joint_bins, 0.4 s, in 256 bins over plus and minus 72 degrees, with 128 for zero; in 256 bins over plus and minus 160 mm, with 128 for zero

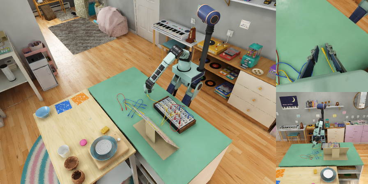R joints -26 50 -27 99 -7 52 127, 470 -72 56, -24 -46 -86, -89 46 1, 29. Torso joints 345. Base. Camera 1296 1012 1342, -40 -61 -68, -81 59 -6

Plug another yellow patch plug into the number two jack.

120 144 125 114 124 143 137 53 128 128 128 128
